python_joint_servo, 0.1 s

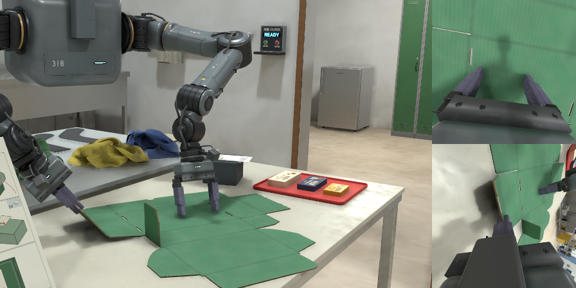R joints 85 64 -115 107 -30 15 -38, 453 -210 67, 11 64 -76, 13 75 65, 2. L joints 85 25 -114 95 -55 -21 -33, 517 102 18, 29 -5 -96, -19 -98 0, 88. Torso joints 397. Base. Camera 1584 -777 465, -74 65 -19, 65 76 3
right.servo_j([1.478, 1.109, -2.014, 1.860, -0.524, 0.267, -0.662])
right.gripper.move(0.002)
left.servo_j([1.487, 0.433, -1.993, 1.661, -0.960, -0.368, -0.582])
left.gripper.move(0.088)
torso.move(0.397)
base.move(0.000, 0.000, 0.000)

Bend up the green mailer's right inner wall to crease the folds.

right.servo_j([1.566, 1.051, -1.985, 1.923, -0.672, 0.182, -0.553])
right.gripper.move(0.001)
left.servo_j([1.473, 0.428, -2.002, 1.652, -0.945, -0.382, -0.585])
